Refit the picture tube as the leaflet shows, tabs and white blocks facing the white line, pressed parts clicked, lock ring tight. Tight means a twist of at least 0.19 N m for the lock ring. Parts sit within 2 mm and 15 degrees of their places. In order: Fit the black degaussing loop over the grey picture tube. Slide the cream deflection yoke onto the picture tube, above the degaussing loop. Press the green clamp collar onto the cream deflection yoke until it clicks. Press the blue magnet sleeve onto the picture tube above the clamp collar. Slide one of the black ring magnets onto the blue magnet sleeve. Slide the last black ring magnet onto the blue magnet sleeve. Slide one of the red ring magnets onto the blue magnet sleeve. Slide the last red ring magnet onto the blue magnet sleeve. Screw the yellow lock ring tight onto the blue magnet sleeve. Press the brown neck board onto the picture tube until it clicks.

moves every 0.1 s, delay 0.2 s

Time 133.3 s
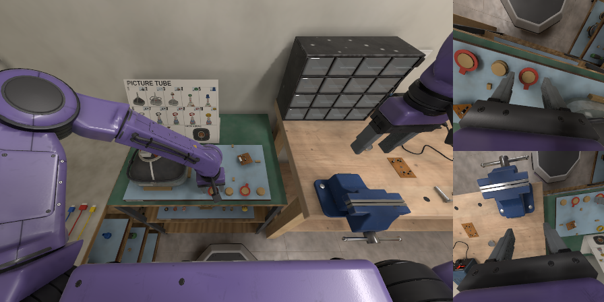C555 R583582305500600500400500494060e629563246 L483657310500600500401500489056e423545297

hold
L499505500
L499510500
L500513500
L500514500
L500510500
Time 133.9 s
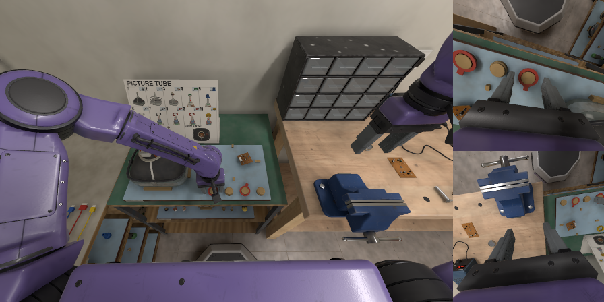C555 R583582305500600500400500494060e629563246 L483659310500600500401500489056e424546297

hold
hold
L500501500
hold
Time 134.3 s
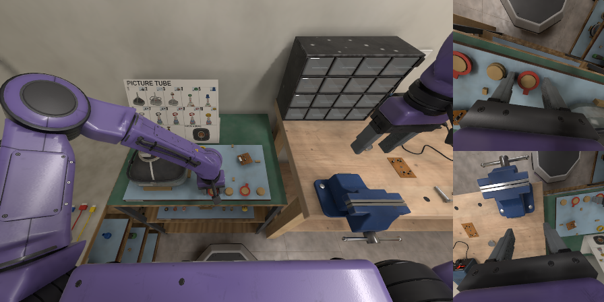C555 R583582305500600500400500494060e629563246 L483662310500600500401500489056e425547298

L500500500500499500460
L500500500500499500460
L500500500500500500460
L500500500500500500490
L500500500500500500490
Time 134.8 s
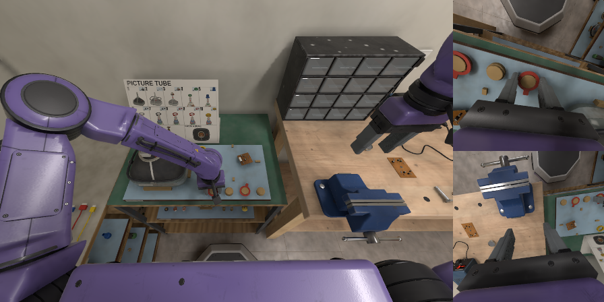C555 R583582305500600500400500494060e629563246 L483662310500600500401500489041e425547298

L500500500500500500490
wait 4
L500492500
L499481500500502500500e491491495
L495465502500510500500e479485489
L489451504500520500500e467482484
L481439509500534500500e454483478
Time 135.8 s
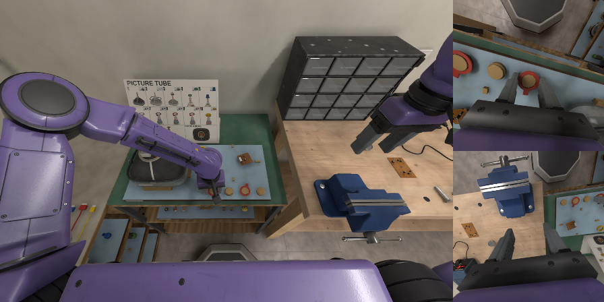C555 R583582305500600500400500494060e629563246 L483659310500600500401500490041e423545297

L473431512500545501500e445487473
L467429515500554501500e442493470
L464431516500558501500e446499470
L463433516499561501500e450502470
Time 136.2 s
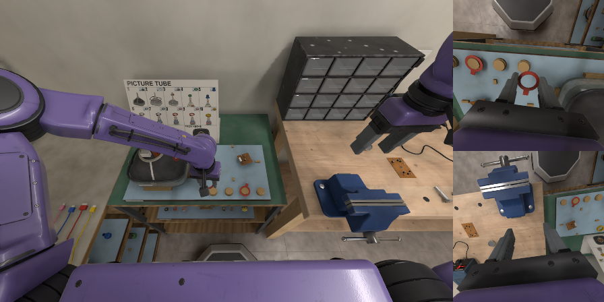C555 R583582305500600500400500494060e629564246 L476639313500600501405500530041e408541289

L463434517499561501500e457505472
L463434517499561501500e461506473
L462433518500561501500e468506475
L459433519500561501500e471507477
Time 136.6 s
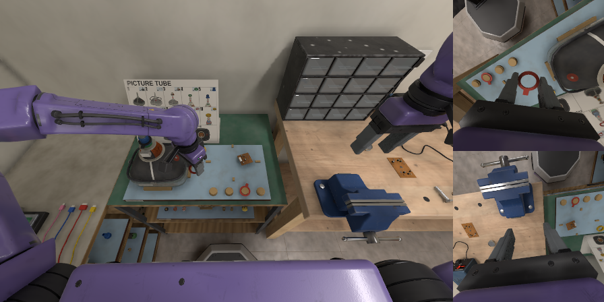C555 R583582305500600500400500494060e629564246 L467621317501600500435500576041e393542280

L456435520500561501500
L453443521500562501500
L452453522500562501500
L452466522500562501500e484517492
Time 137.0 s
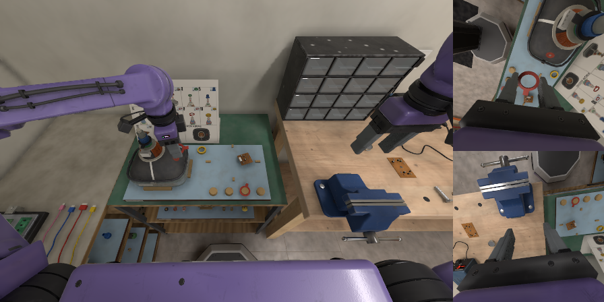C555 R583582305500600500400500494060e629564246 L454601323500600500492500600041e385544274

L451477522500561501500
L448489524500559501500
L446500525500555501500
L453512521500544500500
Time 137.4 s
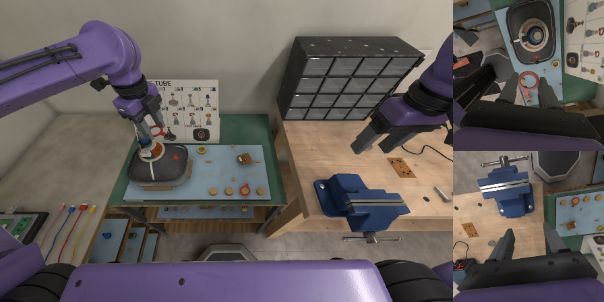C555 R583582305500600500400500494060e629564246 L440590330500600500553500585041e380549271

L465523516500532500500
L479531509500519500500
L490536504e493521499
L496535501e494519499
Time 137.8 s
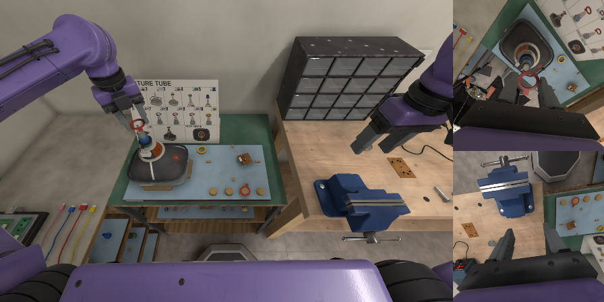C555 R583582305500600500400500494060e630564246 L426595336501600500586500551041e377556270

L499531500
L500521500
L500512500
hold
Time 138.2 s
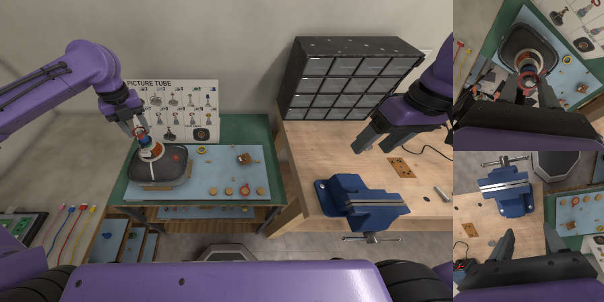C555 R583582305500600500400500494060e629563246 L425604336500600500588500548041e375561270

hold
hold
hold
hold
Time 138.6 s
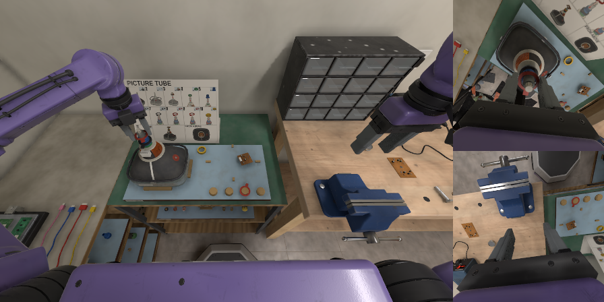C555 R583582305500600500400500494060e629563246 L425606336500600500588500548041e375561270

L500501500
L500503500
L500504500500503500500
L500505500500507500500
L500504500500513500500
L500503500500518500500
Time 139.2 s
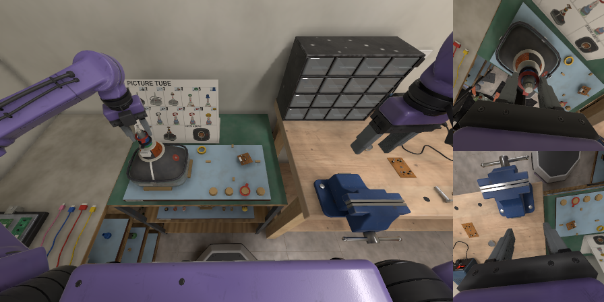C555 R583582305500600500400500494060e629563246 L425607336500600500589500546041e375562270

L500502500500522500500
L500502500500523500500
L500503500500524500500
L500503500500524500500
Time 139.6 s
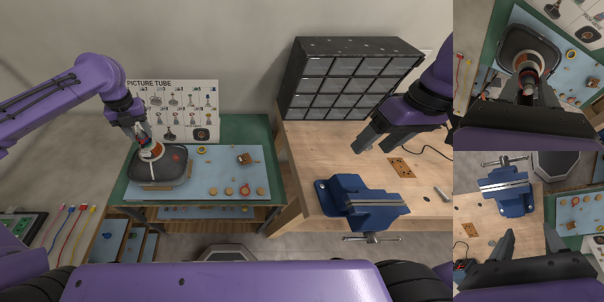C555 R583582305500600500400500494060e629563246 L425608336500600500596500527041e375563270

L500503500501521500500
L500504500500515500500
L500505500500509500500
L500506500
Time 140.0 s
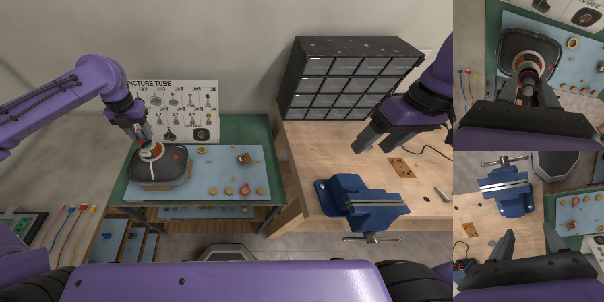C555 R583582305500600500400500494060e629563246 L425609337500600500600500505041e375564270

L500507500
L500507500
L500506500
hold
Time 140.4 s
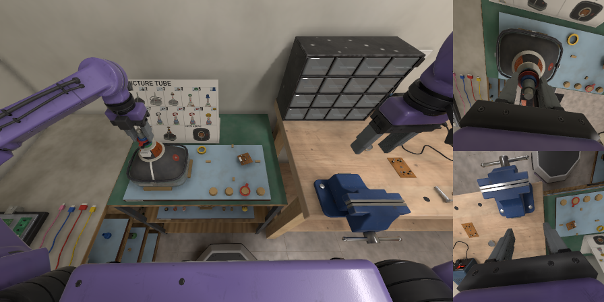C555 R583582305500600500400500494060e629563246 L425611337500600500600500501041e374565270

hold
hold
hold
L500501500500500500514
hold
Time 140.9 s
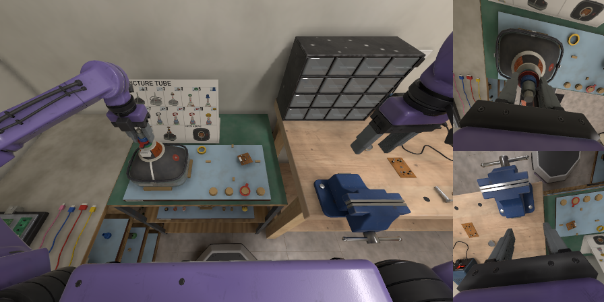C555 R583582305500600500400500494060e629563246 L425612337500600500600500501041e374565270

hold
hold
hold
hold
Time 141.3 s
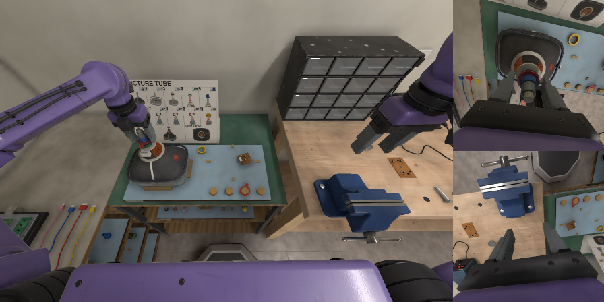C555 R583582305500600500400500494060e629563246 L425612337500600500600500501055e374565270

L500491499e500500500
L501480499e501497501
L504460499
L510446497500496500500
L528448492500482500500
L547461486500466500500
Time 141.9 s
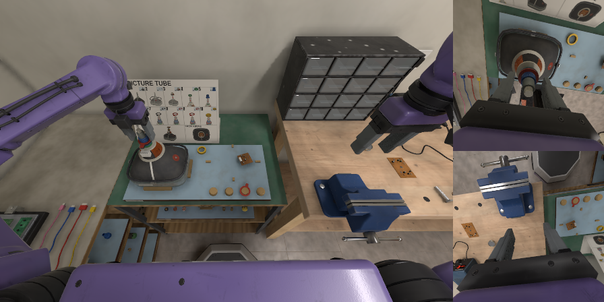C555 R583582305500600500400500494060e630564246 L426603336500600500600500501055e375563271

L561480481500452501500
L566496480500444501500e525471517
L568512479500441500500
L570525478500439499500
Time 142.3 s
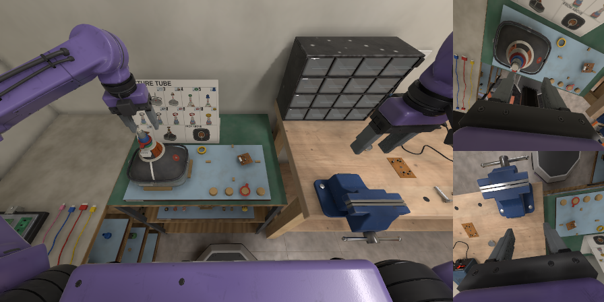C555 R583582305500600500400500494060e629564246 L439594333500600500594500534055e381552275

L571537478500441499500
L571546478500443499500e541484527
L571553479500445499500e546488529
L570557479500445499500e552491530
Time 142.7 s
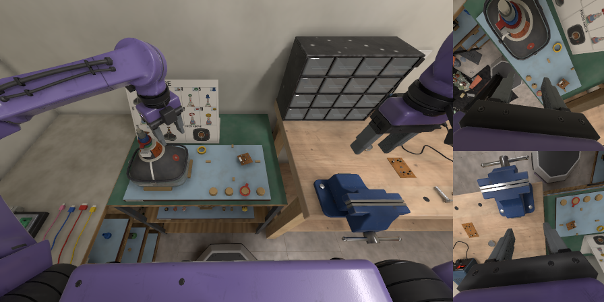C555 R583582305500600500400500494060e629563246 L460601327499600500557500582055e392546282

L569559479500443499500e558492530
L568560479500441499500e565494528
L568560479500440499500e571496525
L568560479501440499500e577499521
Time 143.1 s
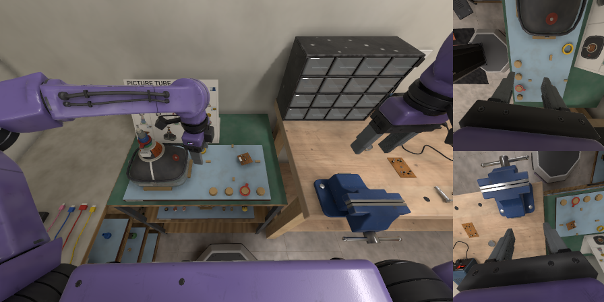C555 R583582305500600500400500494060e629563246 L481618320499600500502500600055e408542291

L568561479501441499500e581504516
L565561480501444499500e582510511
L556560483501450499500e575516507
L545557486501458499500
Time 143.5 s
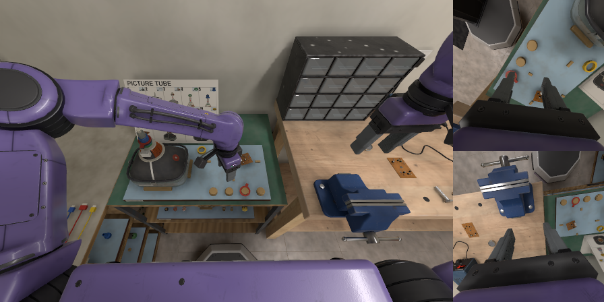C555 R583582305500600500400500494060e629563246 L504638314499600499437500578055e433543297

L530549491501472498500
L517539495501484498500
L508525498
L503514499
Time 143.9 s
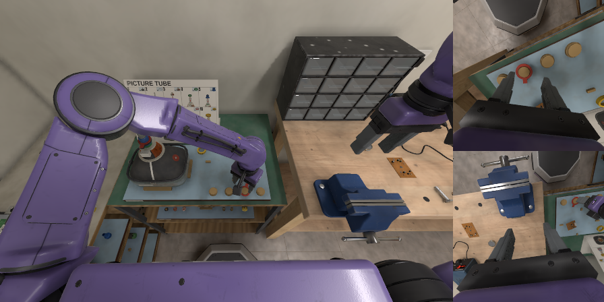C555 R582582305500600500400500494060e629564246 L515654310499600500414499550055e449548298

hold
hold
hold
hold
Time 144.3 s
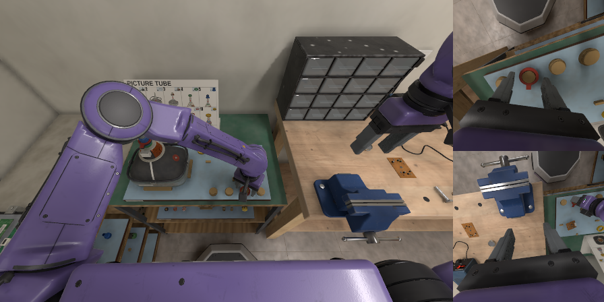C555 R583582305500600500400500494060e629564246 L516657310500600500413500548055e451550298

hold
L499505500
L499509501500499500500
L499513501
L500513501
L500510500
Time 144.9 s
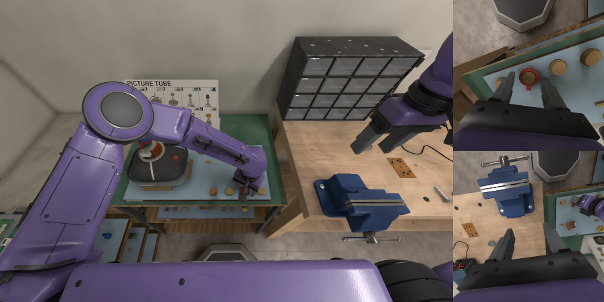C555 R583582305500600500400500494060e629564246 L515659310500600500412500548055e452551299

hold
hold
hold
hold
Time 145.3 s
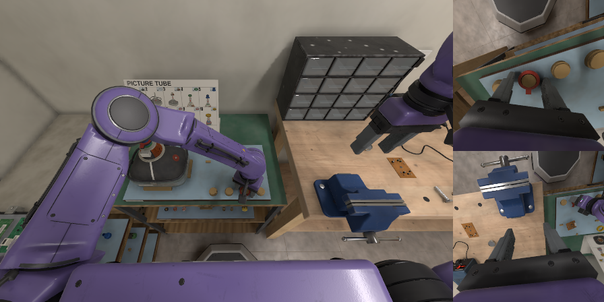C555 R583582305500600500400500494060e629564246 L515662310500600500412500548055e453552299

L500500500500500500460
L500500500500500500460
L500500500500500500460
L499500500500500500490
L499500500500500500490
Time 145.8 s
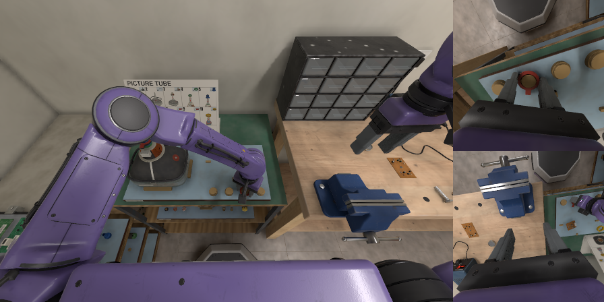C555 R583582305500600500400500494060e629564246 L515662310500600500412500548042e453552299

L499500500500500500490
L500500500
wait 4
L500492500e494499501
L498481500500502500500e490491499
L490463503500510500500e476482498
L479448506500519500500e461475497
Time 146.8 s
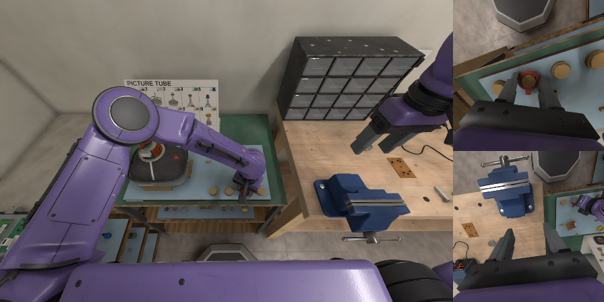C555 R583582305500600500400500494060e629564246 L515661310500600500412500548042e451552299

L464439510499529500500
L451435514499537500500
L442435517499544500500
L437436518500548501500e420489485
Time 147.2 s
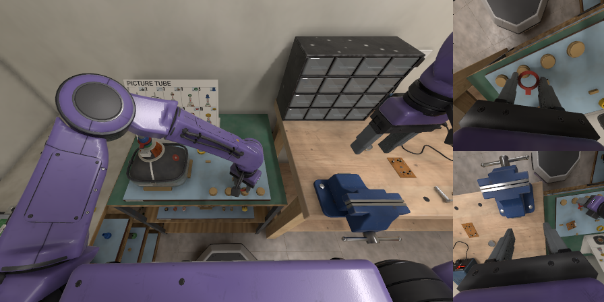C555 R583582305500600500400500494060e629564246 L509646312500600500423500564042e437544298

L435437518500551501500e422496481
L434438518500552501500e426501477
L433438519500553501500e432503473
L433438519500552501500e438506471
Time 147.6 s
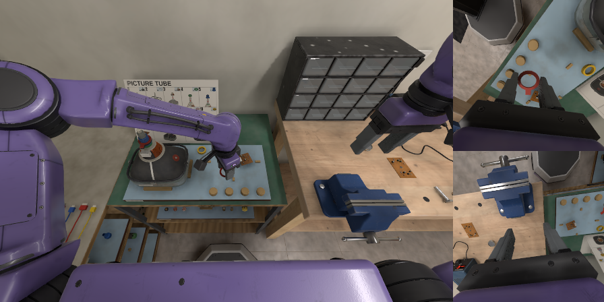C555 R583582305500600500400500494060e629564246 L491627318501600500462500593042e413541292

L433439519500551501500
L432440519500549501500
L430443520500549501500
L428447521500550501500e463512473
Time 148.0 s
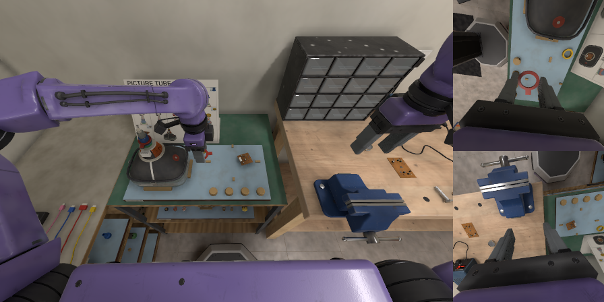C555 R583582305500600500400500494060e629564246 L469606324501600501521499598042e395543283

L426456521500552501500e467517477
L426467521500554501500e471521481
L427482521500551501500e474523483
L430495520500547501500e477526486
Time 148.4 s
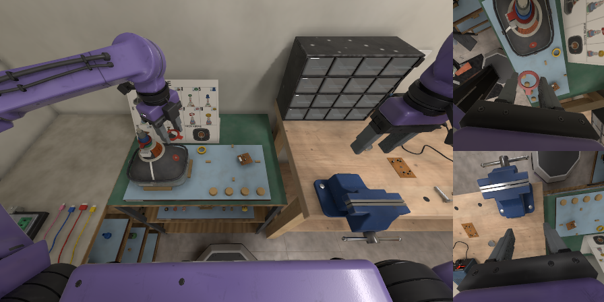C555 R583582305500600500400500494060e629564246 L450593329501600500562499578042e384547275

L441510517500537501500
L456521512500527501500
L473531508500516501500
L486536504500509501500
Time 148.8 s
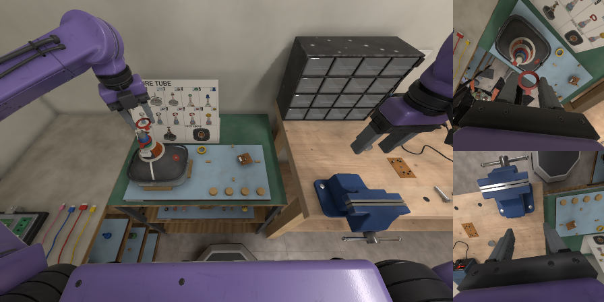C555 R583582305500600500400500494060e629564246 L429592335501600500592499539042e378555271

L495536501
L498532500
L500522500
hold
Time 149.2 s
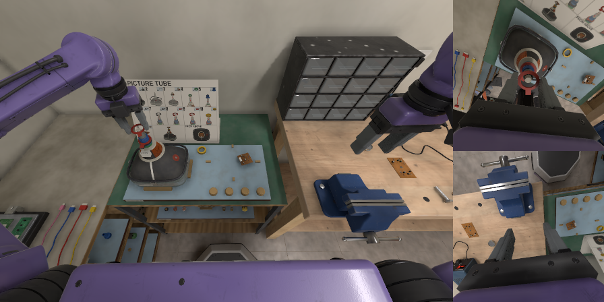C555 R583582305500600500400500494060e629564246 L425601336500600500595500532042e375560270

L500505500
hold
hold
hold
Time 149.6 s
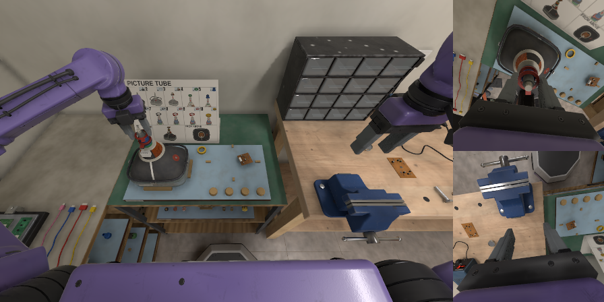C555 R583582305500600500400500494060e629564246 L425606336500600500595500531042e375561270

hold
L500501500
L500503500
L500505500500503500500
L500505500500508500500
L500504500500515500500
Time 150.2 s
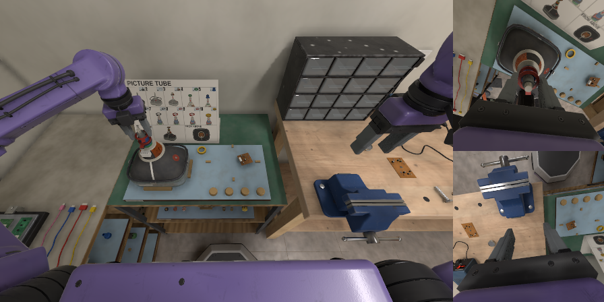C555 R583582305500600500400500494060e629564246 L425607336500600500595500530042e375562270

L500503500500520500500
L500503499500523500500
L500503499500525500500e499508501
L500503500500525500500
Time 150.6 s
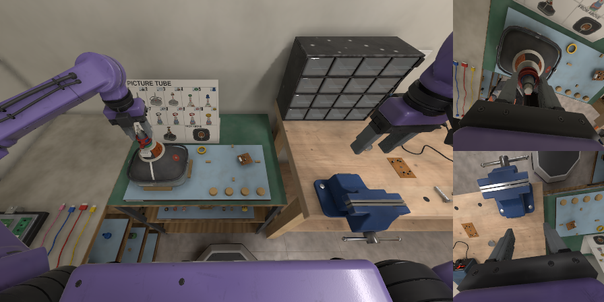C555 R583582305500600500400500494060e629564246 L425608336500600500599500514042e375563270

L500503500500524500500
L500504500500519500500
L500505500500512500500
L500507500
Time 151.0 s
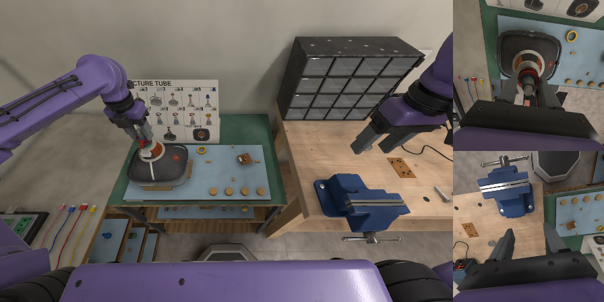C555 R583582305500600500400500494060e629564246 L425609336500600500599500489042e375565270

L500507500
L500507500
hold
hold
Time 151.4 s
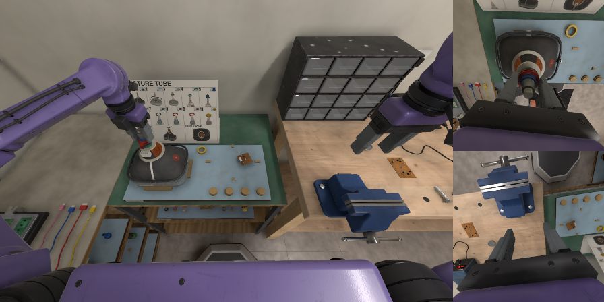C555 R583582305500600500400500494060e629564246 L425611336500600500599500484042e374566270

hold
hold
L500500500500500500513
hold
hold
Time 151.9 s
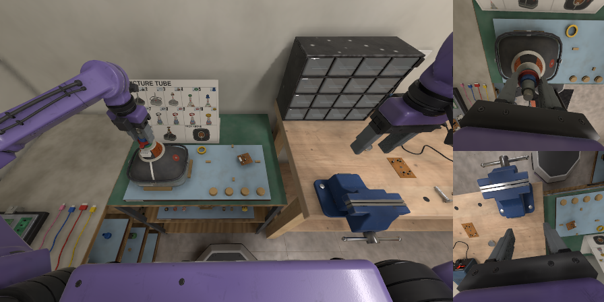C555 R583582305500600500400500494060e629564246 L425611336500600500599500484043e374566270

hold
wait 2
L500491500
L500480500
L503462502
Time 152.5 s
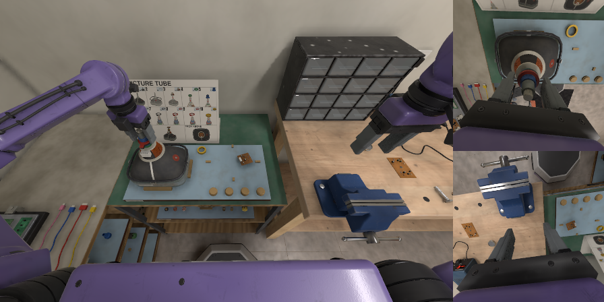C555 R583582305500600500400500494060e629564246 L425610336500600500599500484055e374566270

L508449505500496500500
L520452512500480500500e519473517
L531463519500462500500e527471524
L541479525500448500500e534473529
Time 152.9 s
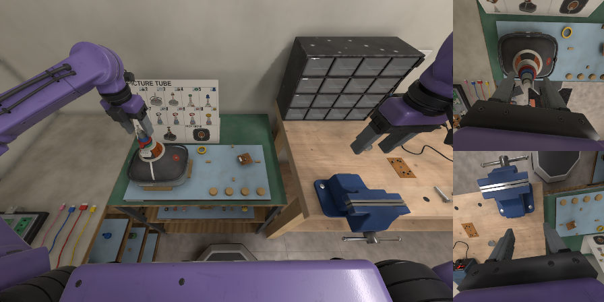C555 R583582305500600500400500494060e629564246 L427599338500600500599500488055e377560273

L545491528500442500500e538474530
L543503527500439500500e537478527
L539512525500437500500e534482523
L535523523501436500500e531488520
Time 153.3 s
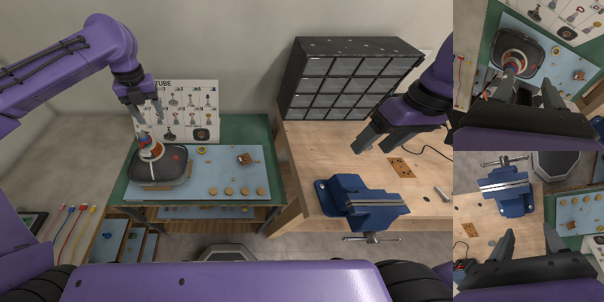C555 R583582305500600500400500494060e629564246 L441594346500600499587500550055e387552281

L532533521501436500500e529493519
L531545520501436500500e528499519
L529554519501436500500e527505520
L527562518501437500500
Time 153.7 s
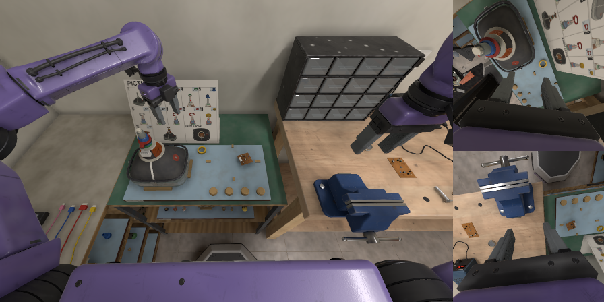C555 R583582305500600500400500494060e629564246 L450602352500600499545501590055e397549288

L525567516501437500500
L522568514501437500500
L521568513501437500500e528516518
L520569512501437500500e530520519
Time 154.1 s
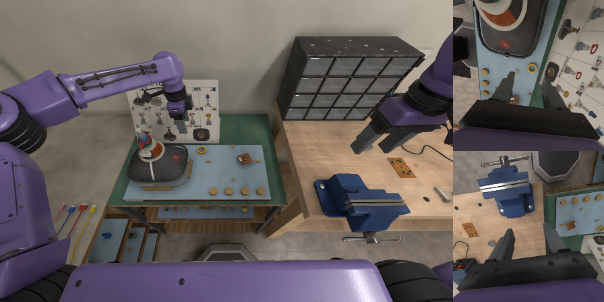C555 R583582305500600500400500494060e629563246 L459623358499600499472501596055e406551294

L519571512501438500500
L517570511501444499500
L514565509501451499500
L509554506501467499500
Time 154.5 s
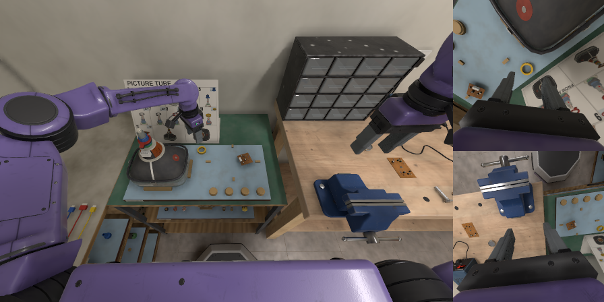C555 R583582305500600500400500494060e629564246 L464641361499600499425500566055e416557300

L504543503501481500500
L501528500
L500516499
hold
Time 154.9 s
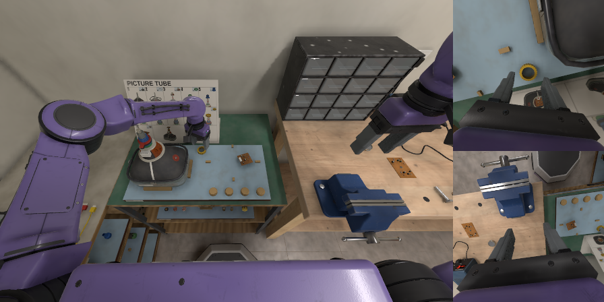C555 R583582305500600500400500494060e629564246 L466656363500600500409500542055e422563302

hold
hold
hold
hold
L500505499e497506500
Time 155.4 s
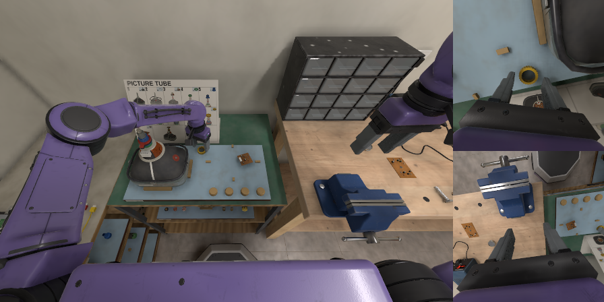C555 R583582305500600500400500494060e629564246 L466657363500600500409500542055e422564303

L500511499
L500515498
L499516499
L500512499
hold
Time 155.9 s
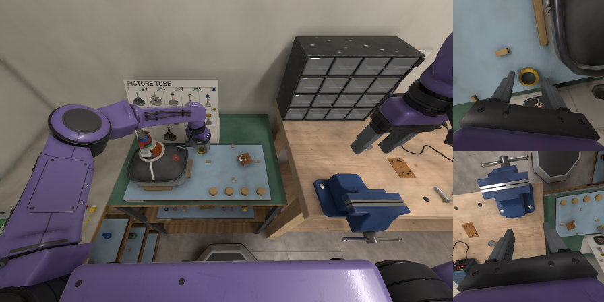C555 R583582305500600500400500494060e629564246 L466660362500600500409500542055e422567303

hold
hold
hold
L500500500500500500460
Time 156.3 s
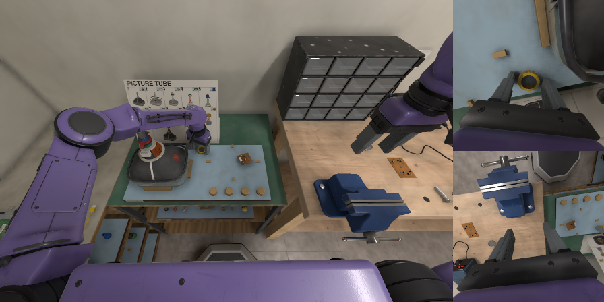C555 R583582305500600500400500494060e629564246 L466663362500600500409500542055e422568303

L500500500500500500460
L500500500500500500460
L500500500500500500490
L500500500500500500490
L500500500500500500490
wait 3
